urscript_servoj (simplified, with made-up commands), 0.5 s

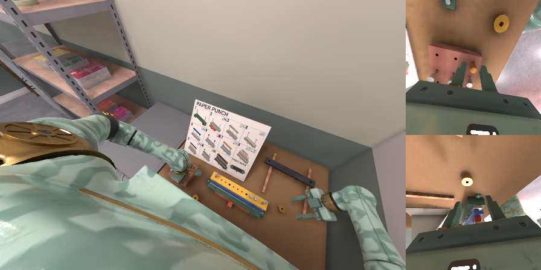R joints 27 22 -24 54 92 -109 -84, 399 -251 111, -25 43 -87, -87 -50 0, 55. L joints 38 52 -97 102 59 -65 -3, 250 267 75, -1 0 -100, -100 -1 1, 32. Torso joints 619. Base. Camera 77 40 788, 53 33 -78, 53 -85 0
right: servoj([0.4737, 0.3877, -0.4106, 0.9495, 1.6059, -1.8939, -1.4678])
right: rq_move(127)
left: servoj([0.6665, 0.9010, -1.6896, 1.7779, 1.0286, -1.1309, -0.0569])
left: rq_move(181)
set_torso([0.619])
set_base([0.000, 0.000, 0.0000])

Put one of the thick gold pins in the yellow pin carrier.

right: servoj([0.4740, 0.3876, -0.4105, 0.9485, 1.6060, -1.8938, -1.4685])
left: servoj([0.6663, 0.8982, -1.6887, 1.7805, 1.0264, -1.1360, -0.0498])
set_base([0.000, 0.000, -0.0002])
